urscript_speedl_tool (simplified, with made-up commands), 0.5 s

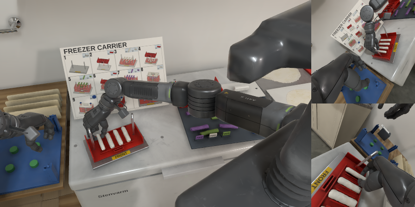R -218 741 588, 0 100 0, -90 0 -44, 4, tips 16 34 124, 16 59 125, 7 45 63, -10 42 56, -22 42 51. L -334 590 448, 0 100 0, -24 1 -97, 31, tips 15 -24 124, 23 -70 125, 6 -70 125, -10 -40 66, -21 -39 60. Base. Camera 782, 0 69 72, 100 0 0

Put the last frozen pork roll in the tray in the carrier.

right: speedl(in_tool([0.003, 0.000, 0.006, 0.00, 0.00, 0.00]), a=5)
right: rq_move(255)
right: set_thumb([-0.001, -0.013, 0.003])
right: set_index([-0.002, 0.011, 0.004])
right: set_middle([0.000, 0.000, 0.000])
right: set_ring([0.000, 0.000, 0.000])
right: set_little([0.000, 0.000, 0.000])
left: speedl(in_tool([0.000, 0.000, 0.000, 0.00, 0.00, 0.00]), a=5)
left: rq_move(171)
left: set_thumb([0.000, 0.000, 0.000])
left: set_index([0.000, 0.000, 0.000])
left: set_middle([0.000, 0.000, 0.000])
left: set_ring([0.000, 0.000, 0.000])
left: set_little([0.000, 0.000, 0.000])
set_base([0.000, 0.000, 0.000])
